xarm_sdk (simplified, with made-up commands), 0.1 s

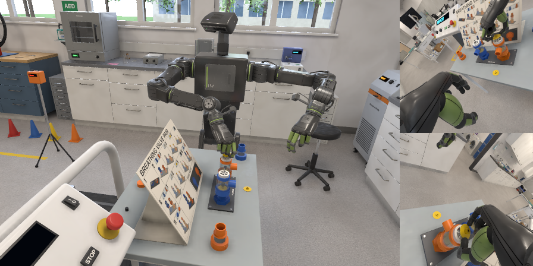R 547 81 145, 6 0 -100, 78 63 5, 16, tips 17 25 105, 18 68 106, 6 44 64, -10 42 58, -21 41 52. L 519 360 206, 0 0 -100, -78 62 1, 52, tips 15 -13 124, 24 -80 126, 6 -80 125, -10 -40 66, -22 -40 59. Base. Camera 1497 114 692, -89 -14 -43, -16 99 3
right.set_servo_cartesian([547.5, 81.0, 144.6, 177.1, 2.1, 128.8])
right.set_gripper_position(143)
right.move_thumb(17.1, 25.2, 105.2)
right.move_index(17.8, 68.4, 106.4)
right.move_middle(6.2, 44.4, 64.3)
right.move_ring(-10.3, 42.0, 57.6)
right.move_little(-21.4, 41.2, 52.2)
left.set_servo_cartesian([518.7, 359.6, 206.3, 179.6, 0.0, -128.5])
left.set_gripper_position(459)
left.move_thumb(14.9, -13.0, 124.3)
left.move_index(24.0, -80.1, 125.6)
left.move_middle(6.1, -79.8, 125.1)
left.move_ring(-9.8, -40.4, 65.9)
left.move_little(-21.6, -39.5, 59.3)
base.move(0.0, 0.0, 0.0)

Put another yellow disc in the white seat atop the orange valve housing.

right.set_servo_cartesian([546.6, 80.6, 139.4, 177.8, 2.2, 128.8])
right.set_gripper_position(9)
right.move_thumb(17.1, 26.2, 106.2)
right.move_index(17.8, 63.4, 106.3)
right.move_middle(6.2, 44.4, 64.2)
right.move_ring(-10.6, 42.3, 57.5)
right.move_little(-21.1, 41.3, 52.2)
left.set_servo_cartesian([519.4, 359.9, 205.9, 179.6, 0.0, -128.5])
left.move_thumb(15.2, -12.6, 124.3)
left.move_index(24.0, -79.4, 125.6)
left.move_middle(6.1, -80.4, 125.1)
left.move_ring(-9.8, -40.4, 66.1)
left.move_little(-21.1, -39.6, 58.7)
base.move(-0.1, -0.1, 0.0)
